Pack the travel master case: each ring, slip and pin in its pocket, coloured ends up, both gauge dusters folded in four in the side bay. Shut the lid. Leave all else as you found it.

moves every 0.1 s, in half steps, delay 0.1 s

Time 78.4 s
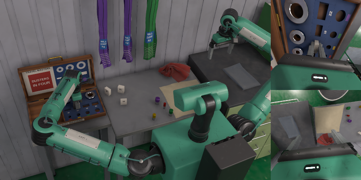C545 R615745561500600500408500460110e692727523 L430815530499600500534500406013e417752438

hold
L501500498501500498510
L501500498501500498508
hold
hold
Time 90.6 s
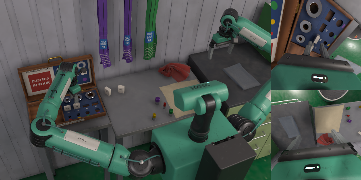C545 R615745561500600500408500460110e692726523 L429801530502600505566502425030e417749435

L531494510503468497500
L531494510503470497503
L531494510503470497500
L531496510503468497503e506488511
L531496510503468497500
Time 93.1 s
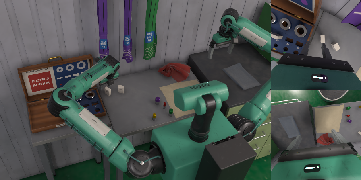C545 R615745561500600500408500460110e692726523 L467801555480595523581503558042e432735462

L526504521506470501500
L518518519505476503500
L507532519504482502500e519508531
L499534513e510512520
L495524506503498499500
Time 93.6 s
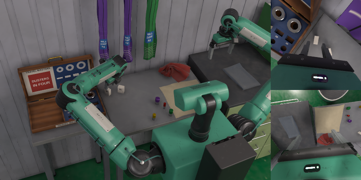C545 R616745561500600500408500460110e692726523 L472806562474594522566501575042e439734471

L496512500
hold
hold
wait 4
L497498497
hold
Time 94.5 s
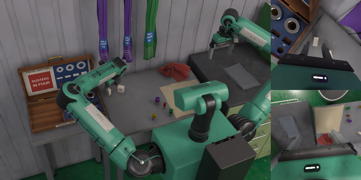C545 R616745561500600500408500460110e692726523 L471808562475594523566500575042e439736472

hold
hold
L498504499
L497510501
L494518504
L491524505
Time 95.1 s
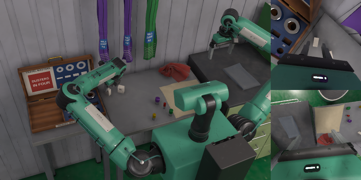C545 R616745561500600500408500460110e692726523 L471810562475594523566500575042e439736472

L489530506
L489528506
L492520503
L497510501
L498504499
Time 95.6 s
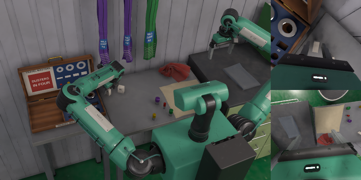C545 R615745561500600500408500460110e692726523 L468817564475594522566500575042e438741474

hold
hold
L501498498500500500460
L501498498500500500460
L499498497500500500460
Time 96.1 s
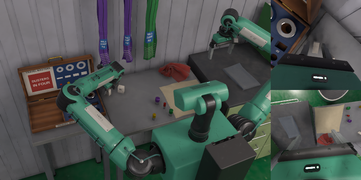C545 R616745561500600500408500460110e692726523 L468818565474594522566500575032e438741474

L499498497500500500478
hold
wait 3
L502490496e505490503
L505478494
L510456487
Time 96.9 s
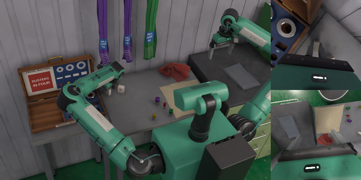C545 R615745561500600500408500460110e692726523 L468817564474594522566500575017e438740474

L511442481500498500500
L505442474500490500500
L495456467500480500500
L487474465500474500500
L480486467500472500500e498486486
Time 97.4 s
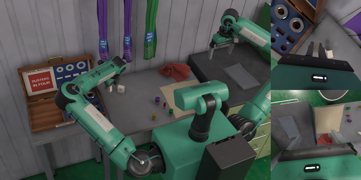C545 R616745561500600500408500460110e692726523 L470805559473594520560500580017e438734470

L478494466500472500500
L478494466499472502500
L478494466499474502500
L478492466500474500500
L478492466500472500500
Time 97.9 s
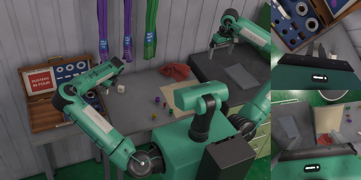C545 R616745561500600500408500460110e692726523 L465803550468594513538501593017e436731465

L478494468500472500500
L474496470500472500500e495494487
L470498475500472500500
L468498479500472500500
L465500480500472500500
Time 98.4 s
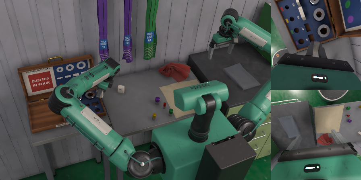C545 R616745561500600500408500460110e692726523 L458802543466594504512500599017e434730460

L463500481499474502500
L463498481499474502500
L465498481502472501500
L465500481502472501500
L465500481500472500500e495500491
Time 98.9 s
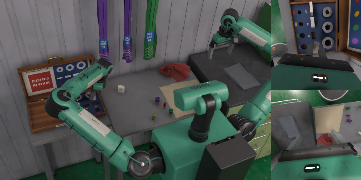C545 R615745561500600500408500460110e692726523 L448803538466594495487500599017e431731457

L466504482500474500500
L474520486500480500500
L484538488499486502500
L492536494
L499524497500498500500e493522506
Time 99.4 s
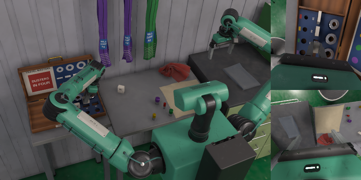C545 R615745561500600500408500460110e692726523 L441808534468594488466500594017e429734455

L501510498
hold
hold
hold
L500498496
hold
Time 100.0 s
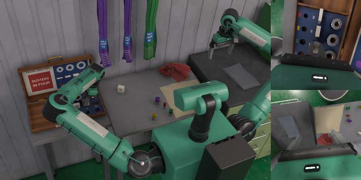C545 R615745561500600500408500460110e692726523 L440811534468594488465500594017e428736456

L500498496
hold
L501500498
L501502498
L499504497
L499506497
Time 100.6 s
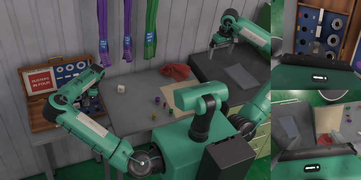C545 R615745561500600500408500460110e692726523 L440812534468594488465500594017e428737456

L501508498
L501508498
L501506498
L501506498
L501506498
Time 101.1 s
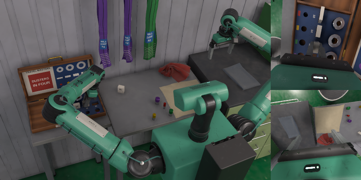C545 R615745561500600500408500460110e692726523 L440815534468594488465501594017e428738456

L501506498
L499508497
L499510497
L499512497
L498498499500500500500
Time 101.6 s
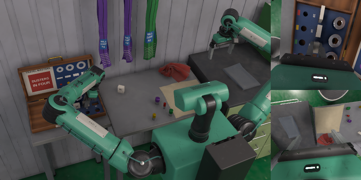C545 R616745561500600501408500460110e692726523 L440815534468594488465500594017e428738456

hold
hold
L502498496
hold
hold
